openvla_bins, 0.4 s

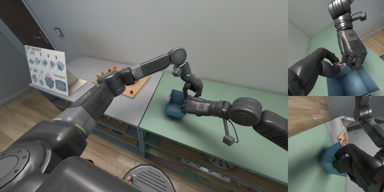R 221 76 501, 4 20 98, -97 -24 8, 0, tips 16 41 122, 23 55 124, 7 54 123, -10 43 56, -22 42 51. L 237 10 500, 3 78 62, -93 -20 29, 7, tips 15 -34 124, 24 -56 125, 7 -57 125, -10 -42 56, -22 -42 51. Base. Head 22 44. Camera 509, -2 -69 -73

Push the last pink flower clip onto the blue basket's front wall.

128 128 128 128 128 128 0 128 128 128 128 128 128 128 128 128 128 128 128 128 128 128 127 137 137 129 128 127 0 128 128 128 128 128 128 128 128 128 128 128 128 128 128 128 128 128 128 128 128
